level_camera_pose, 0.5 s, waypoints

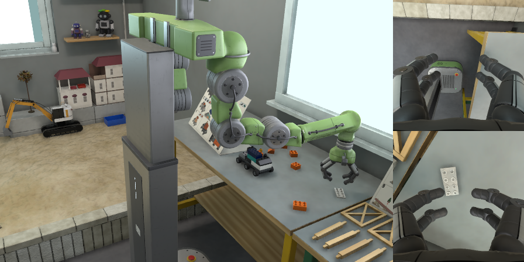R 574 747 1240, -1 100 1, -97 -1 26, 43, tips 18 -30 135, 18 28 130, -18 28 130, -18 -28 130. L -228 738 1843, 0 100 0, 86 0 50, 72, tips 18 44 147, 18 -44 146, -18 -43 147, -18 43 147. Base. Camera 798, 1 40 92, 100 -2 0
R644687560499600501403499526043t500500500i500500500m500500500r500500500 L443685711500600500586500550072t500500500i500500500m500500500r500500500 B500500500

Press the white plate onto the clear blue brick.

R647690554500600500402500517040t500498496i500502500m500502500r500498502 L443685711500600500587500550072 B501500500
